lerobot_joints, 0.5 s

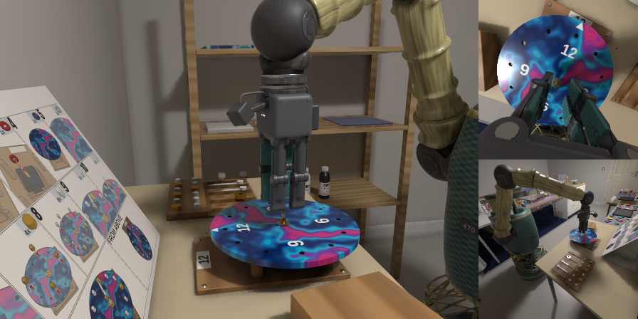R joints 153 -9 31 84 -7 -69 33, 710 130 103, -1 -1 -100, 2 -100 1, 28. Torso joints 246. Camera 889 598 284, -23 -94 -25, -97 24 -2
{"j1.pos": 153.3, "j2.pos": -8.8, "j3.pos": 31.2, "j4.pos": 84.2, "j5.pos": -7.4, "j6.pos": -69.1, "j7.pos": 33.4, "grip.pos": 25, "t1.pos": 246.3}

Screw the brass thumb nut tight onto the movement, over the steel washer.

{"j1.pos": 153.2, "j2.pos": 1.9, "j3.pos": 32.7, "j4.pos": 90.0, "j5.pos": -16.9, "j6.pos": -69.1, "j7.pos": 12.2, "grip.pos": 34, "t1.pos": 246.7}
